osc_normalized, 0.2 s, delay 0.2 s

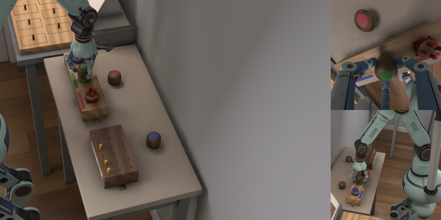R 374 150 96, -1 0 -100, -80 -61 1, 48, tips 0 -30 146, 28 16 146, -29 16 146. Base. Camera 84 -1274 1427, 28 63 -72, 94 -33 7

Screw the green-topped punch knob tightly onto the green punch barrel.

[0.000, 0.000, 0.000, 0.000, 0.000, 0.000, 0.21, 0.000, -0.013, 0.000, 0.000, 0.000, 0.000, 0.000, 0.000, 0.000, 0.000, 0.000, 0.000]
